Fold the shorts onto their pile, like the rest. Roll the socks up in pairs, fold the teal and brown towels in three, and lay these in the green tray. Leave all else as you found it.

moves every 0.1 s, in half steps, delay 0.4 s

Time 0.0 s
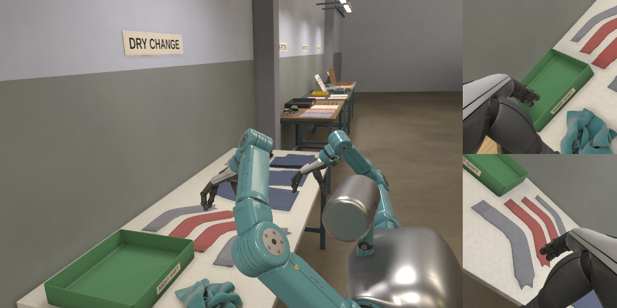C515 R571623569500600500411500546096t515488623i521606624m504606625e638624585 L494599486500600500589500454096t515512623i521394624m504394625e513591414

hold
R500496500 L500496500
R503488499e494494501 L503486499e495500507
R504474498e492484502 L504474498e495494511
R504464498502500501500e496472499 L507462497502500501500e499482512
R504456498e495464497 L504454498e507474512
R503448499e491460496 L503448499e513468516
R500452500e491462496 L500454500e513470513
R498458499e496464495 L500458500499500502500e512470511
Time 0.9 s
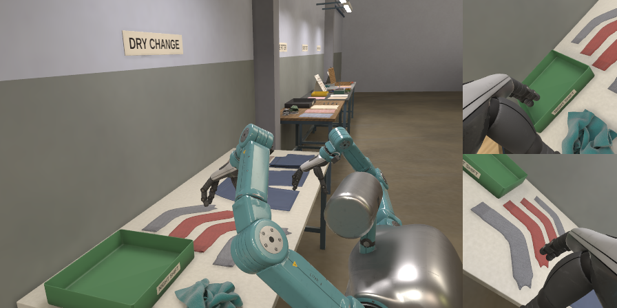C515 R571619569500600500411500546096t515488623i521606624m504606625e637623585 L494595486500600501589500454096t515512623i521394624m504394625e513591416

R500460500e499464494 L500460500e512468508
R500458500e502462494 L502458501e513466506
R500458500e503460495 L500456500e514464505
R500456500e502460494 L498456499e514464505
R500456500e502460494 L500458500e514462505
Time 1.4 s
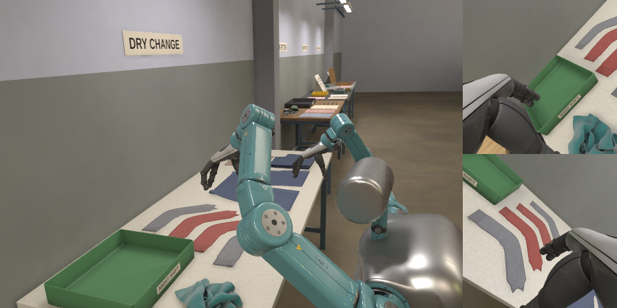C515 R571607569500600501411499546096t515488623i521606624m504606625e635612584 L495582485499600501589501454096t515512623i521394624m504394625e515583419

R500454500e500458493 L500454500e517460507
R500456500e502460494 L500456500e515462506
R498456499e500460493 L499458502e516464509
R497460501e502464494 L499462502e514466507
R499464502e499466494 L497462501e513466506
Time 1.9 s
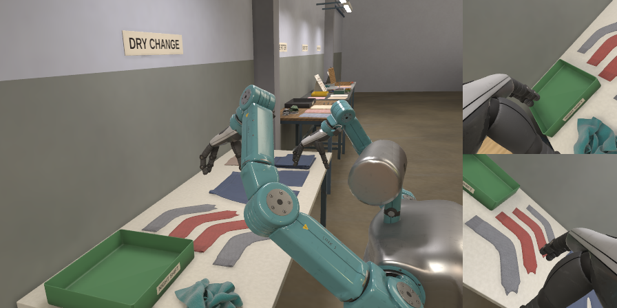C515 R572595569500600501411499546096t515488623i521606624m504606625e635601582 L495570485499600500589501454096t515512623i521394624m504394625e519573421

R499458502e499464494 L497460501e514464507
R500458500e497462493 L499458502e516462509
R500460500e496464495 L499460502e515464510
R497462501e495466494 L496462502500500500500e515466510
R496468502e496470495 L496470502e510470510
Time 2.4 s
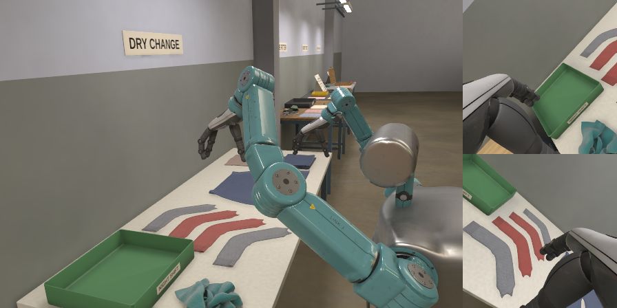C515 R571584569500600501411500546096t515488623i521606624m504606625e635591581 L495559486499600500589501454096t515512623i521394624m504394625e523563423

R496478502498500499500e501476496 L496478502e504480505
R497488501 L499488502500500500500e500492507
R497496501 L499498502e498502506
hold
hold
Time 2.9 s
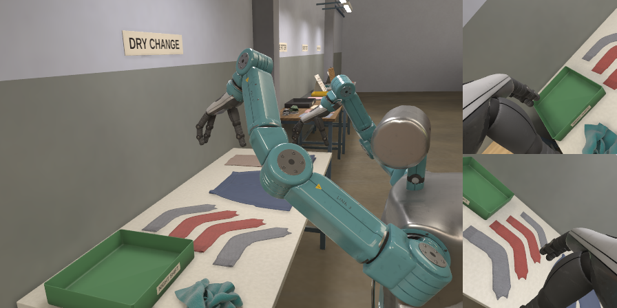C515 R571574569500600500411500546096t515488623i521606624m504606625e634582579 L494550486500600500589501454096t515512623i521394624m504394625e527554425

L501496498
hold
B500499500
R500500500 B500496500
B501492501
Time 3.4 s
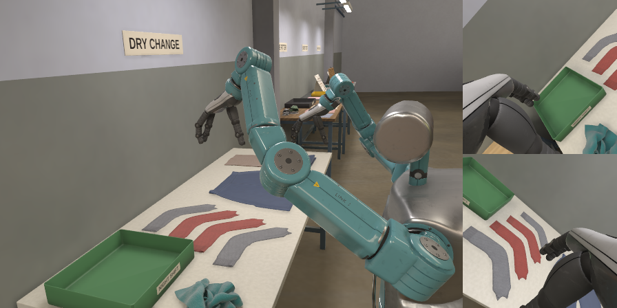C515 R570573570500600500411500546096t515488623i521606624m504606625e634580579 L494549486500600500589500454096t515512623i521394624m504394625e527553426

B502487501
B502483501
B503479501
B503475502
B504470502
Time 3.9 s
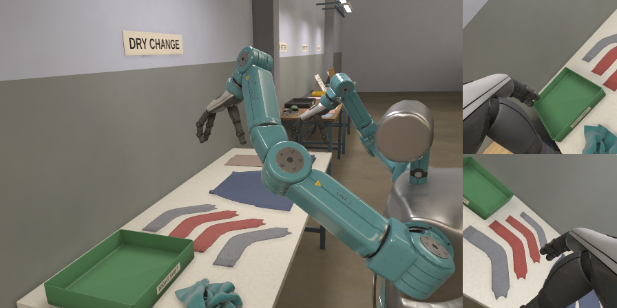C515 R571573571500600500411500545096t515488623i521606624m504606625e635580580 L495549488500600500589501455096t515512623i521394624m504394625e528553428

B504466502
B505463502
B505460502
B506456503
B506452503
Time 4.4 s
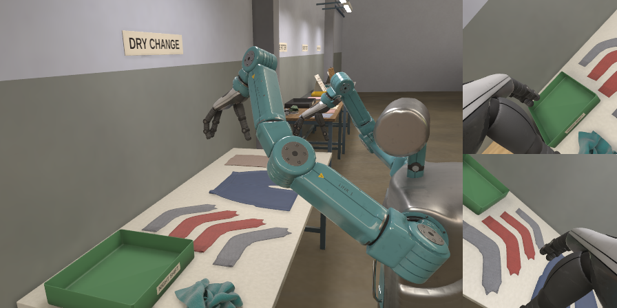C515 R575573584500600500411500545096t515488623i521606624m504606625e638580592 L499549500500600501589501455096t515512623i521394624m504394625e532553439

B507449503
B507446504
B507443504
B508440504
B508438504
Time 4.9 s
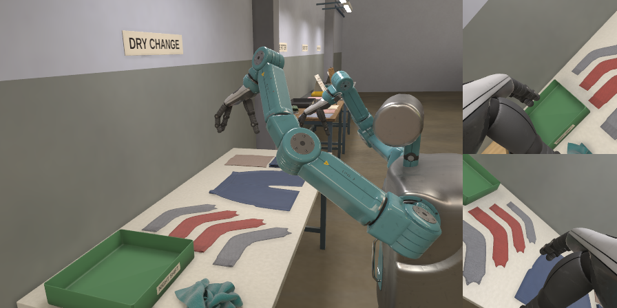C515 R582573606500600500410500544096t515488623i521606624m504606625e644580614 L506549522500600500590501456096t515512623i521394624m504394625e540553460

B509435504
B509433504
B509432504
B509430504
B509429505
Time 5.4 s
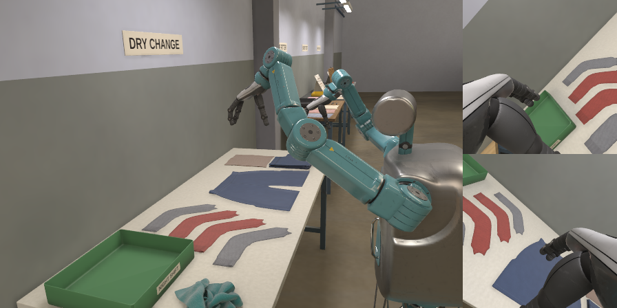C515 R590573636500600500410500543096t515488623i521606624m504606625e653580644 L516549551500600500590501457096t515512623i521394624m504394625e551553488

B509428505
B510427505
B510426505
B510426505
B509426504
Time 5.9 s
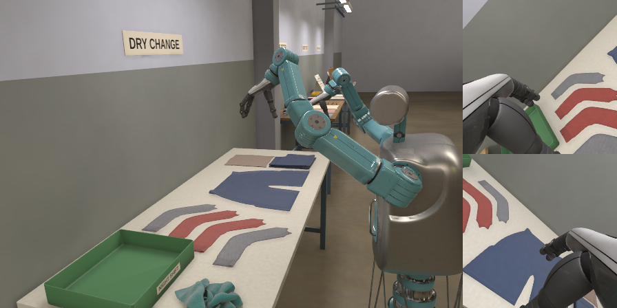C515 R600573672500600500409500541096t515488623i521606624m504606625e662580681 L527549585500600500591501459096t515512623i521394624m504394625e563553523

B509426504
B510426505
B510426505
B510428505
B509429504
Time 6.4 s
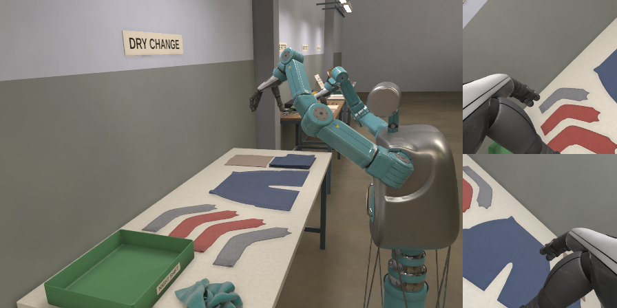C515 R609573710500600500408500540096t515488623i521606624m504606625e671580720 L538549622500600500592501460096t515512623i521394624m504394625e575553561

B509430504
B509432504
B509434504
B508436504
B508439504
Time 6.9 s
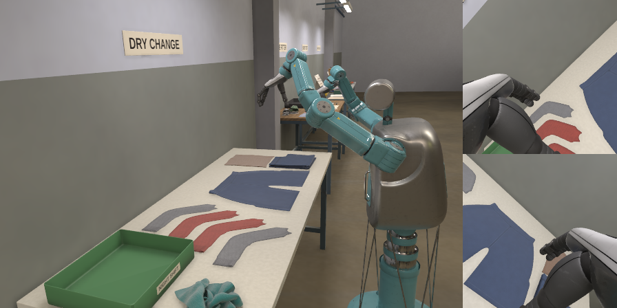C515 R618573748500600500407500538096t515488623i521606624m504606625e680580759 L549549658500600500593501462096t515512623i521394624m504394625e586553598

B508441504
B507443504
B507446504
B507450503
B506453503
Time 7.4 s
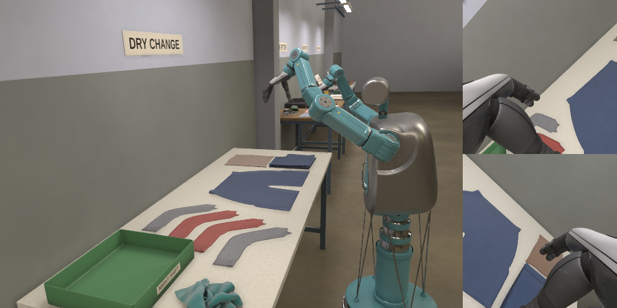C515 R625573781500600500407500536096t515488623i521606624m504606625e687580794 L557549691500600500593501464096t515512623i521394624m504394625e596553631

B505457503
B505460503
B505464502
B504468502
B504472502
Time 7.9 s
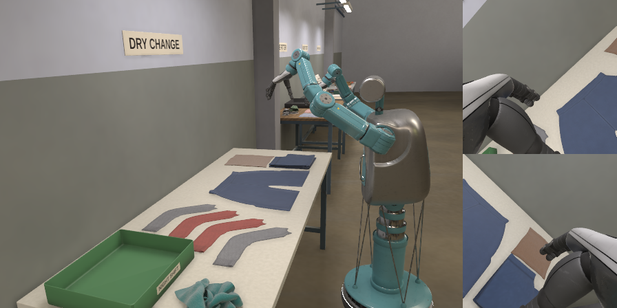C515 R630573808500600500406500535096t515488623i521606624m504606625e692580822 L563549716500600500594500465096t515512623i521394624m504394625e603553658

B503475501
B502479501
B502484501
B502489501
B501493500
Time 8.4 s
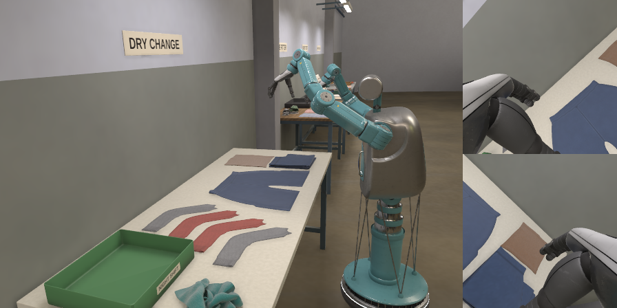C515 R634573825500600500406500534096t515488623i521606624m504606625e695580840 L568549733500600500594501466096t515512623i521394624m504394625e608553676

hold
hold
hold
hold
hold
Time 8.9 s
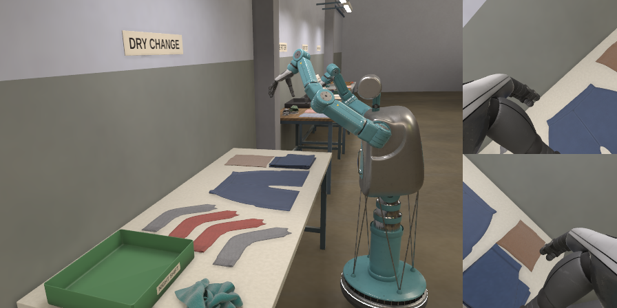C515 R635573831500600500406500534096t515488623i521606624m504606625e697580848 L569549739500600500594500466096t515512623i521394624m504394625e610553684

hold
hold
hold
B501505496
B503514490
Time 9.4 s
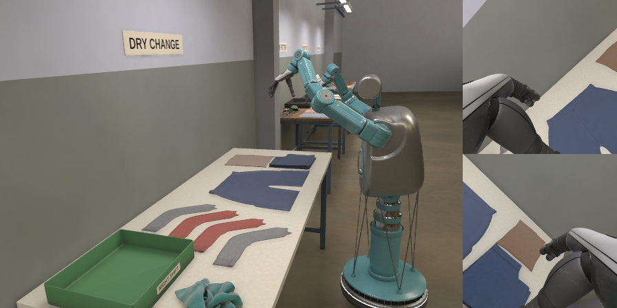C515 R635573831500600500406500534096t515488623i521606624m504606625e697580848 L569549739500600500594501466096t515512623i521394624m504394625e610553684

B505526482
B507536475
B509545468
B511553463
B513558459
B514562456
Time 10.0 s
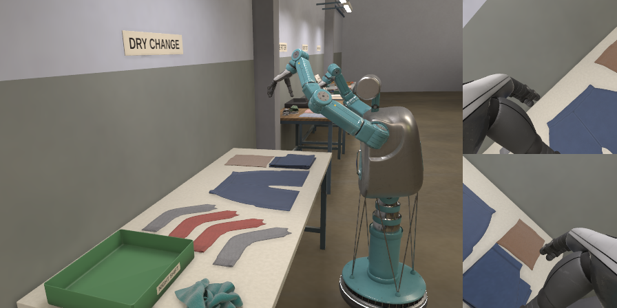C515 R636573828500600500407500538096t515488623i521606624m504606625e698580844 L566549738499600500593501462096t515512623i521394624m504394625e606553682

B514564454
B514564454
B514561456
B513557459
B511552463
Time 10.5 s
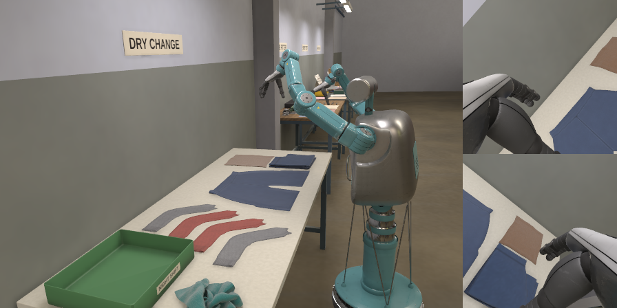C515 R636573811500600500414500551096t515488623i521606624m504606625e700580819 L554549733500600500586500449096t515512623i521394624m504394625e586553672

B510545468
B508536474
B505526481
B503515489
hold
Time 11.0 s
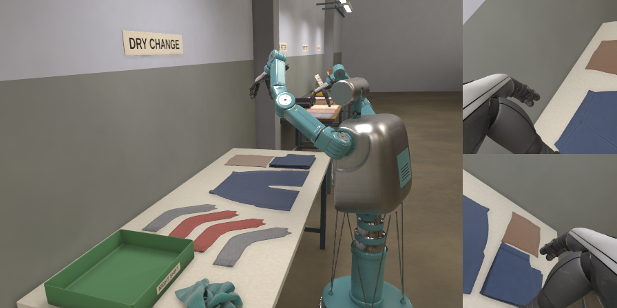C515 R634573795500600500423500564096t515488623i521606624m504606625e699580792 L541549731500600500577500436096t515512623i521394624m504394625e562553666

hold
B500500500
B503507499
B508520498
B513532497
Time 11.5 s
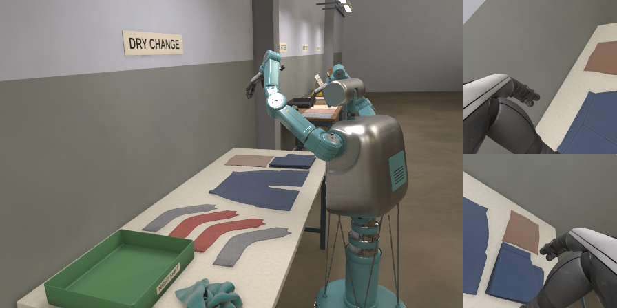C515 R633573790500600500427500568096t515488623i521606624m504606625e697580782 L536549731500600501573501432096t515512623i521394624m504394625e552553664

B516539496
B515536496
B510524497
hold
hold
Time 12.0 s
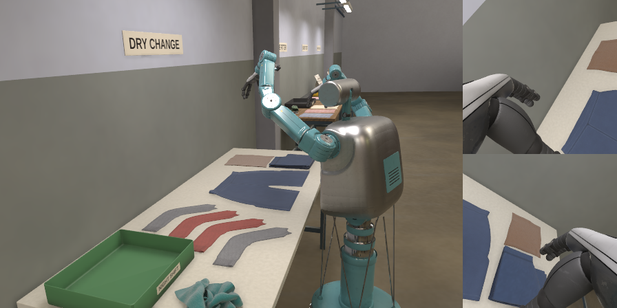C515 R625573786500600500427500568096t515488623i521606624m504606625e690580779 L528549728500600500573501432096t515512623i521394624m504394625e545553662

hold
hold
hold
hold
hold
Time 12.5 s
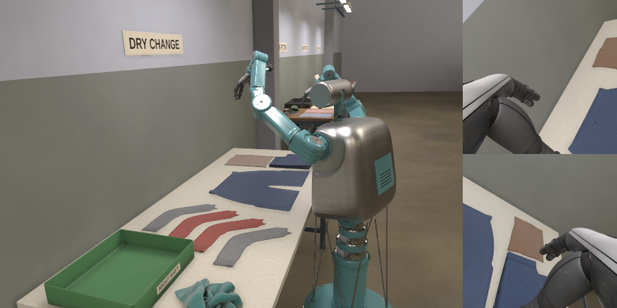C515 R618573783500600500428500569096t515488623i521606624m504606625e681580774 L521549725500600500572501431096t515512623i521394624m504394625e535553658

R485504475500492500500t500504501i500496501m500496500e501494498 L488514499499506502500t500496501i500504501m500504500
R469508450500484500500t500510501i500490501m500490500e502482497 L475530497499512504500t500490501i500510501m500510500e466520479
R460510434500480500500t500510501i500488501m500488500e502478494 L468542497499516504500t500490501i500512501m500512500e457524471
R459512428500478500500t500512500i500488500m500488500e496478495 L468544497499516504500t500488500i500512500m500512500e458528469
R459516426499476502500t500512500i500489500m500488500e484484499 L468548497499518504500t500488500i500511500m500512500e459534474
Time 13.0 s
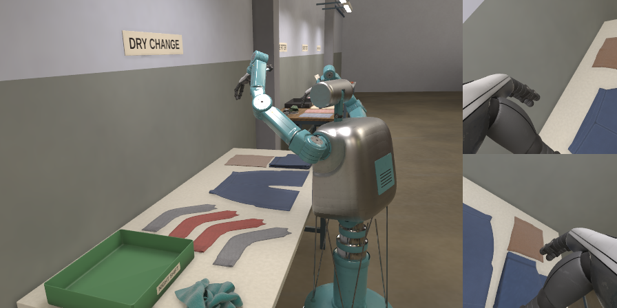C515 R617573783500600500427500569096t515488623i521605624m504606625e681580774 L520549725499600500572501431096t515512623i521394624m504394625e535553658

R456520423499474502500t500512500i500489500m500488500e472490502 L465552498499520504500t500488500i500511500m500512500e460536473
R452524418499470502500t500504500i500499500m500499500 L462558498499522504500t500496500i500501500m500501500e461546478
R452526414500470500500t500512500i500493500m500497500 L461558497499522504500t500488500i500507500m500503500e465548481
R453530412498468499500t500503500i500496500m500496500 L462560496498522506500t500497500i500504500m500504500e466548475
R452534411497468501500t500503500m500495500 L462564496498524506500t500497500m500505500
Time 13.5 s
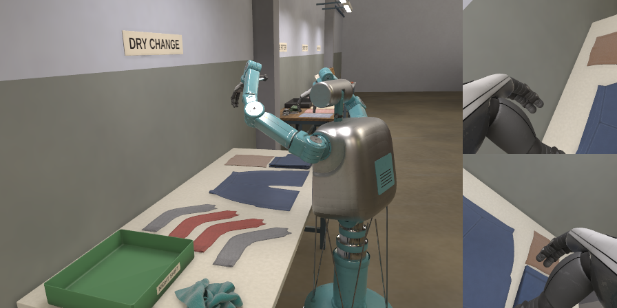C515 R607577764500600500415500553067t515506624i521587626m504588625e680575773 L512561724495600500561503421067t515494624i521413626m504412625e525560651

R452540411499466502500t500503500i500497500m500498500 L462568498498524506500t500496500i500503500
R453542410500466500500t500499500i500500499m500498500 L462570498500526507500t500501500i500500499m500501500
R456546409500466500500t500499500i500501500m500499500 L463572497500526507500t500501500i500499500m500501500
R455550411497464501500 L463572497498526506500
R456554412497464501500 L465574498498526506500
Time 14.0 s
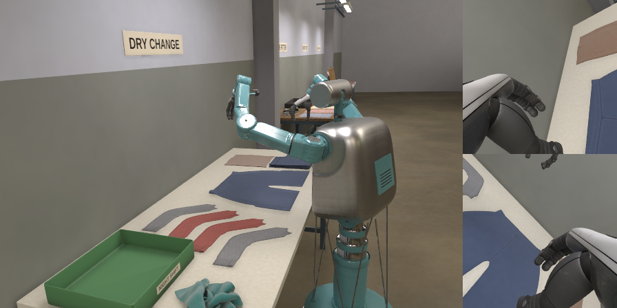C515 R594585741500600500404500527052t515514625i521580626m504582625e667574774 L501577724489599500542505410052t515486625i521420626m504418625e516573645

R458556413499464502500e430520489 L467576499499528509500
R460560414500462500500e433520485 L468578497499528509500
R463562416500462500500e430530481 L469578496500528507500
R462564421499464502500e431540480 L472578498498526506500
R466564423499464502500e433540474 L475578497497526508500
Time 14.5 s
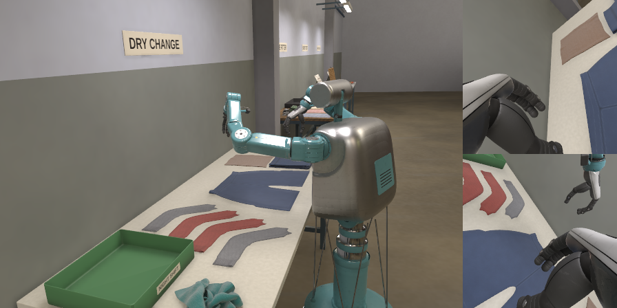C515 R583596720500600500400501497052t515513625i521581626m504581625e649577773 L492594723484599502522506403052t515486625i521419626m504419625e510586638

R469566425499464502500 L477578499499528509500
R469566428499464502500 L478578497500526507500
R472566432500464500500 L480576498499522504500
R474564436500466500500 L483576500499516504500
R477566441499470502500 L486574500501510503500
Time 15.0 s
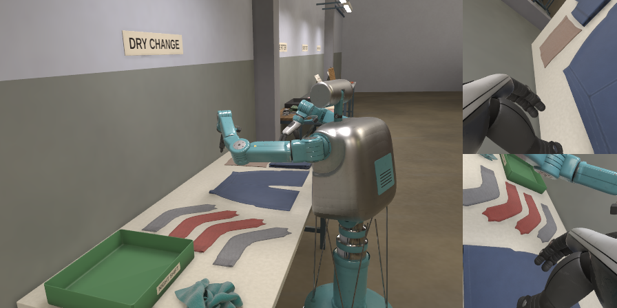C515 R572615695500600501408501461052t515513625i521581626m504581625e630585768 L484617723477597506493505400052t515486625i521419626m504419625e509598634

R480568445499474502500 L487572498
R483570447499478502500 L487568498
R485572451500480500500 L488568499
R489574456500480500500 L490564500
R489576459499482502500 L490562500
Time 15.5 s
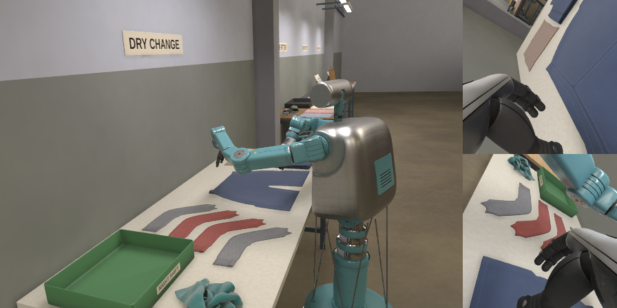C515 R565632678500600500424500435052t515513625i521581626m504581625e616597759 L479637723475596510477504403052t515486625i521419626m504419625e510608632

R492572463499484502500 L493558500
R494568467500484500500 L496554499
R496562471500484500500 L496548499
R497554476499488502500 L497542501
R499532484499492502500 L497526501
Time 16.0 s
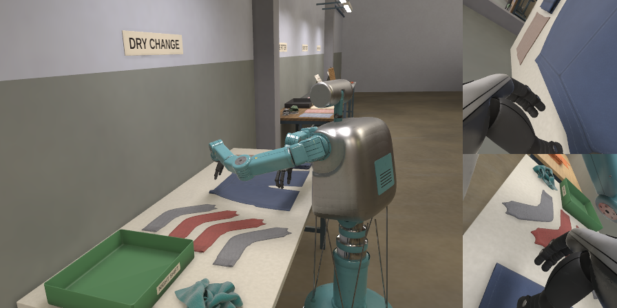C515 R561652666500600500437500422052t515513625i521581626m504581625e609609750 L475655722474596510478504403052t515486625i521419626m504419625e511616632

R501512496
R500500500500500500500
R500500500
hold
R498504499 L498504499
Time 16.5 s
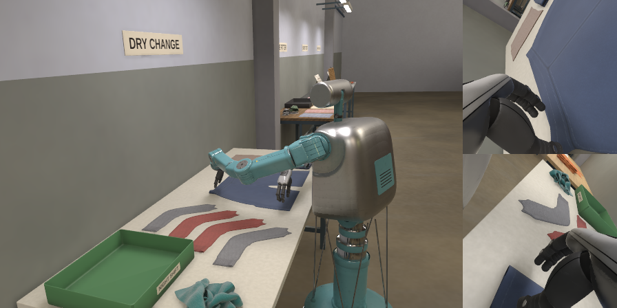C515 R560665660500600500447500415052t515513625i521581626m504581625e607618744 L475665722474596510478504403052t515486625i521419626m504419625e513621633

R497508498 L497508498
R497510498 L498510496
R497510498e502512494 L496510495499500502500
R495510497e503516492 L496510495
R495510497e503516492 L495510497
R496510499e502516494 L495512497
